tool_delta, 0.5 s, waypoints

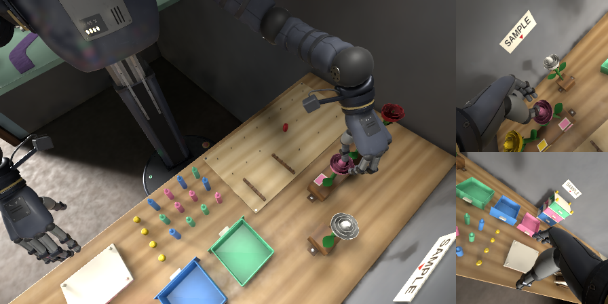R -421 528 140, 0 100 0, 54 0 -84, 96, tips 15 -12 123, 21 106 124, 4 106 125, -13 107 122, -28 104 102. L 237 529 275, 0 100 -1, -45 1 89, 17, tips 17 -33 123, 24 -65 126, 6 -65 126, -10 -40 66, -21 -39 60. Base. Camera 742, -8 85 52, 100 10 0

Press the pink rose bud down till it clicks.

R502503500500500500500 L499500509499500500513t496513503i500500500m500500500r500500500l500500500 B500500500
